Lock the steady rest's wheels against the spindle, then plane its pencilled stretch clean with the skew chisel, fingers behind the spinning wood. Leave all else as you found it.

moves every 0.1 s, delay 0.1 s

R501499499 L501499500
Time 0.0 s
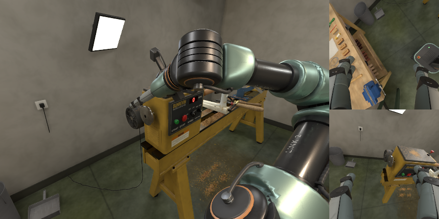C526 R492538355464550579578470555126t500425646i512574647m488574647e588531320 L376566197469590530595530508126t500575645i512426647m488426647e417546111 E445526

R501497500e500498500 L501497500e500498500
R502493500e500495502 L501492499e498496500
R501486499e499488502 L501486499e498490501
R501479499e501479498 L501480500e502477499
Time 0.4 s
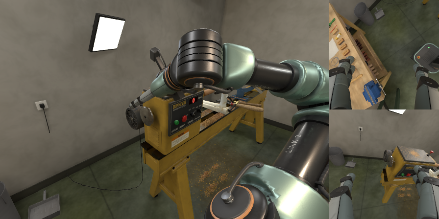C526 R492538355464550579578469555126t500425646i512574647m488574647e588531319 L376566197469590530595530508126t500575645i512426647m488426647e417546111 E445526

R501474499e503469490 L501474500e511460498
R501471499e504462483 L501470499e518449497
R501474499e502469490 L502473499e511461499
R502477499e500478499 L502477500e502476500
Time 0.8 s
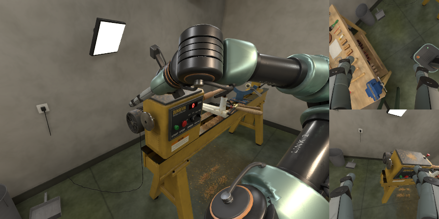C526 R492536355464550579578469555126t500425646i512574647m488574647e589526315 L376564197469590530595530508126t500575645i512426647m488426647e422538111 E445526

R500478500e500480502 L500478501e499481500
R499478500e500479501 L499478501e499480500
R500477500e500477499 L500477500e501476500
R501477499e500478500 L501477500e500478500
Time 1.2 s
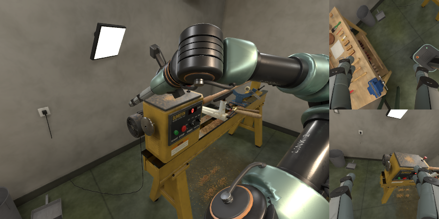C526 R492536355464550579578469555126t500425646i512574647m488574647e590528315 L376564197469590530595530508126t500575645i512426647m488426647e422540110 E445526

R502478499e500479501 L502478499e499480500
R501478499e500480502 L502478499e498481500
R501478500e500479501 L501477500e499479500
R501479500e499480503 L500478500e497482500
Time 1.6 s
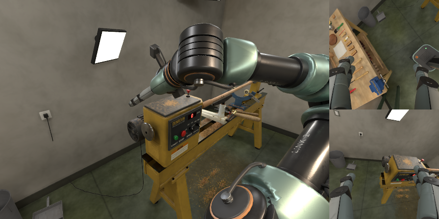C526 R491536355464550579578470555126t500425646i512574647m488574647e589528315 L376564197469590530595530508126t500575645i512426647m488426647e422540110 E445526

R501482500e497489513 L500482500e488497502
R501488499e496497517 L501488500e482511503
hold
hold
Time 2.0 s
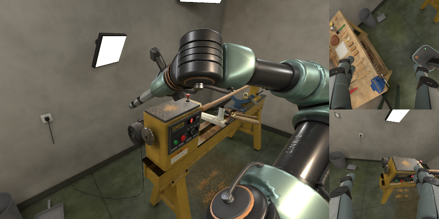C526 R491538355463550579578470555126t500425646i512574647m488574647e588531319 L376566198469590530595530508126t500575645i512426647m488426647e418546111 E445526

hold
hold
hold
B500499500
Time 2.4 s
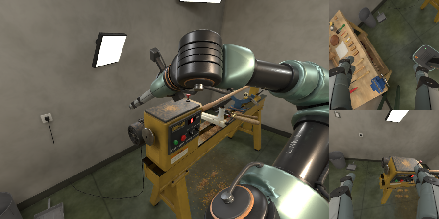C526 R492538355464550579578469555126t500425646i512574647m488574647e588531320 L376566197469590530595530508126t500575645i512426647m488426647e417546111 E445526

B501494500
B502484499
B504473498
R504501506 B505463497
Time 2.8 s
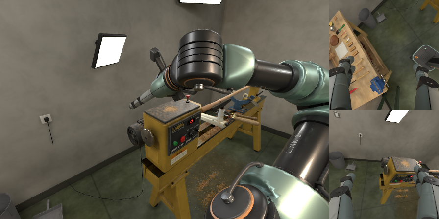C525 R492538355464549579578469555126t500425646i512574647m488574647e589531320 L376567198469590530595530508126t500575645i512426647m488426647e418546112 E445526

B506454497
B506446497
B507441496
B508435496
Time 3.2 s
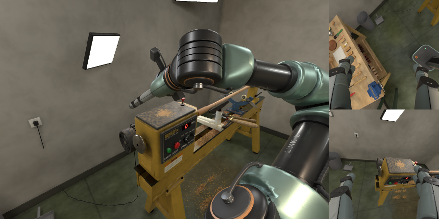C526 R492538355464550579578470555126t500425646i512574647m488574647e587531318 L377566198469590530595530508126t500575645i512426647m488426647e417545108 E445526

B509431495
B509430495
B509430495
B510428496
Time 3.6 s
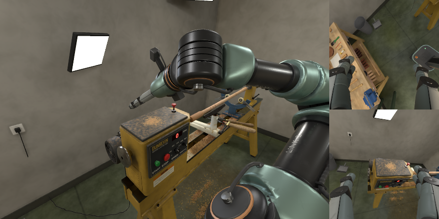C526 R492538355464550579578469555126t500425646i512574647m488574647e587530316 L376566197469590530595530508126t500575645i512426647m488426647e416546108 E445526

B509430496
B508435495
B507442496
B507449497
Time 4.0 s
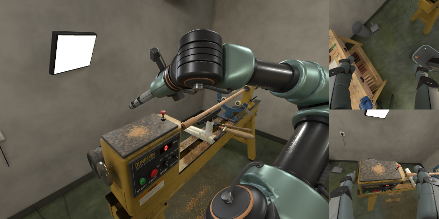C526 R491539355464550578578470555126t500425646i512574647m488574647e588530317 L376566197469590529595530508126t500575645i512426647m488426647e417545109 E445526

B506455497
B505466497
B503475498
B502485499
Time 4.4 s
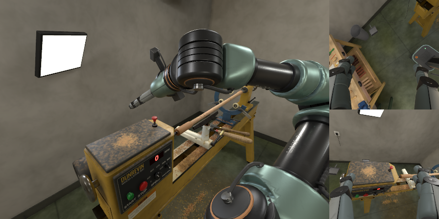C526 R491538354464550579578470555126t500425646i512574647m488574647e587530317 L376566197469590530595530508126t500575645i512426647m488426647e416546109 E445526

hold
B500495499
B500489498
B500479497
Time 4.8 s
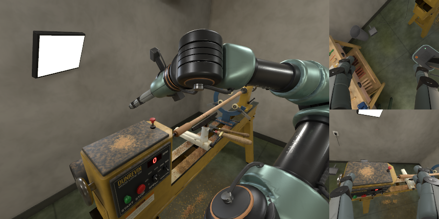C526 R492538355464550579578469555126t500425646i512574647m488574647e589530319 L376566197469590530595530508126t500575645i512426647m488426647e418546111 E445526

B500472496
B500464495
B501457494
B501451492
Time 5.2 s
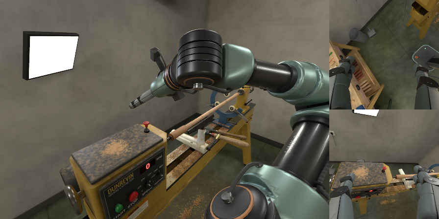C525 R492538355464550579578469555126t500425646i512574647m488574647e587531319 L377566198469590530595530508126t500575645i512426647m488426647e418545110 E445526

B500446491
B500441491
B500435490
B500433489
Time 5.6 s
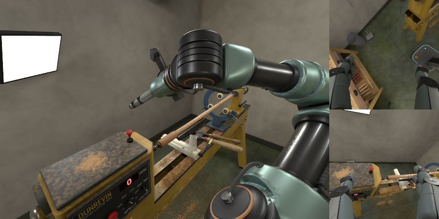C525 R492538355464550579578469555126t500425646i512574647m488574647e587531318 L376566198469590530595530508126t500575645i512426647m488426647e417546109 E445526

B499428488
B500426489
B500424488
B500425488
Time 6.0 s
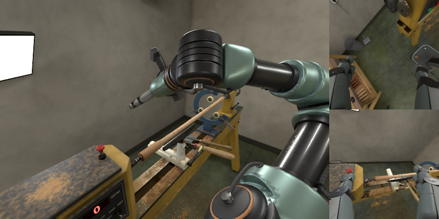C526 R492538355464550579578469555126t500425646i512574647m488574647e586531317 L376566197469590530595530508126t500575645i512426647m488426647e416545108 E445526

B500426488
B500427489
B500427489
B500432489
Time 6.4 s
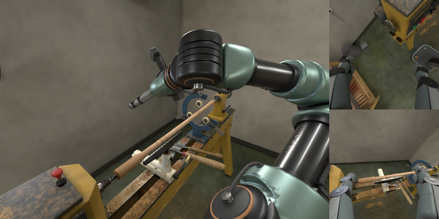C526 R492538355464550579578469555126t500425646i512574647m488574647e586531317 L376566197469590530595530508126t500575645i512426647m488426647e416545108 E445526

B500434489
B500438490
B500443491
B500450492
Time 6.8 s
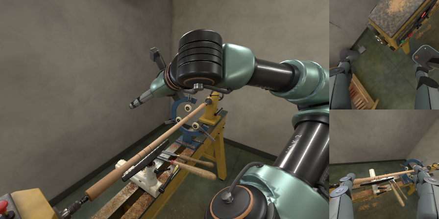C526 R491538355464550579578470555126t500425646i512574647m488574647e586531316 L376566197469590530595530508126t500575645i512426647m488426647e416545108 E445526

B500456493
B500463495
B500469495
B500477496
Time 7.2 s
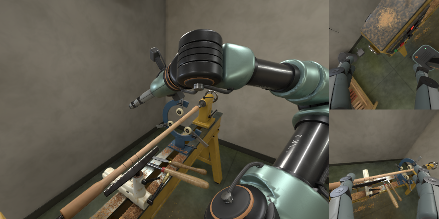C526 R491538355464550579578470555126t500425646i512574647m488574647e587530317 L376566197469590530595530508126t500575645i512426647m488426647e416545109 E445526

B500485497
B500492499
B501494500
B503489499
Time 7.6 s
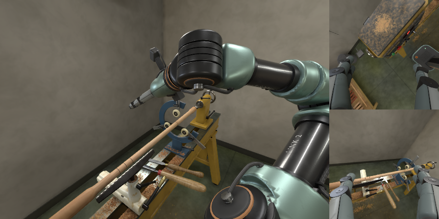C526 R491538355463550579578470555126t500425646i512574647m488574647e588530318 L376566197469590530595530508126t500575645i512426647m488426647e417545110 E445526

B506478497
B508466496
B510456495
B512448494
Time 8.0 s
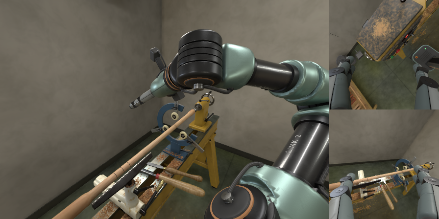C525 R492537355464549579578469555126t500425646i512574647m488574647e589531321 L377567198469590531595530508126t500575645i512426647m488426647e419546112 E445526

B514440492
B515435492
B516432491
B516433492
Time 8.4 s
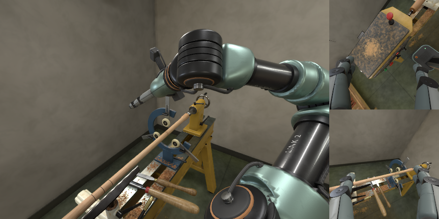C526 R491538355464550579578470555126t500425646i512574647m488574647e587531316 L376566197469590530595530508126t500575645i512426647m488426647e417545107 E445526

B516433492
B515435492
B514439492
B513445493
